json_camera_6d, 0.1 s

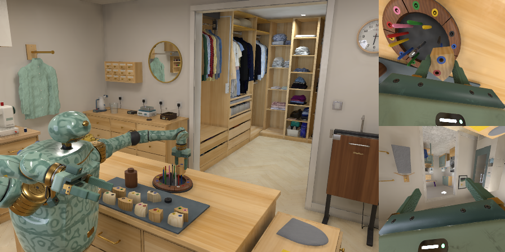R -245 184 833, 95 31 -3, 4 -2 100, 110. L -51 254 1843, -1 97 25, 90 12 -43, 49. Base. Camera 1671, 1 -97 -23
{"right": {"position": [-0.245, 0.184, 0.833], "rotation": [-0.312, 0.949, 0.033, 0.040, -0.021, 0.999], "gripper": 0.110}, "left": {"position": [-0.051, 0.254, 1.843], "rotation": [0.441, -0.219, 0.871, 0.898, 0.115, -0.425], "gripper": 0.049}, "base": [0.000, 0.000, 0.000]}

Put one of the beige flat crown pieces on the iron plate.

{"right": {"position": [-0.246, 0.184, 0.833], "rotation": [-0.312, 0.949, 0.033, 0.040, -0.021, 0.999], "gripper": 0.110}, "left": {"position": [-0.051, 0.259, 1.844], "rotation": [0.440, -0.221, 0.870, 0.898, 0.114, -0.425], "gripper": 0.038}, "base": [0.000, 0.000, 0.000]}
